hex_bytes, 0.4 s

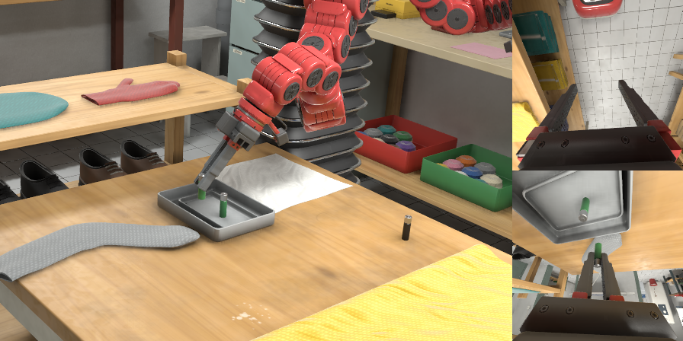R -59 623 1468, -54 82 -20, 33 -2 -95, 12. L 620 555 1727, 0 100 0, 76 0 65, 80. Camera 1581, 2 38 93, 100 -6 0

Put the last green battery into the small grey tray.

8E464C84D82E81B83BFFF8017F8801800800801000
